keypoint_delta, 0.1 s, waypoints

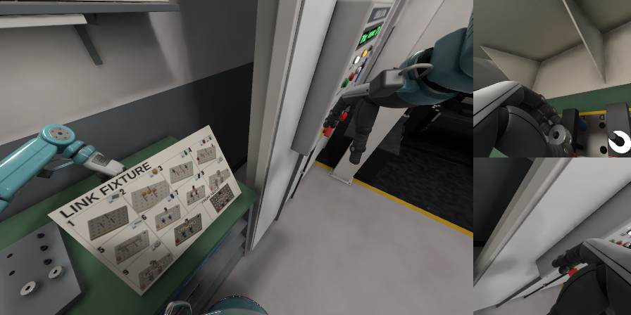R 218 200 265, 0 100 0, 3 0 100, 96, tips 15 -12 123, 21 106 124, 4 106 125. L -409 469 340, 0 100 0, -100 0 2, 25, tips 18 -27 124, 24 -68 125, 5 -66 124. Base. Camera 557, 0 69 72, 100 0 0

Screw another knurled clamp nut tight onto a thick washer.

R500500499 L500500499501500463495500537t497506500i500496500m501494501 B500500500
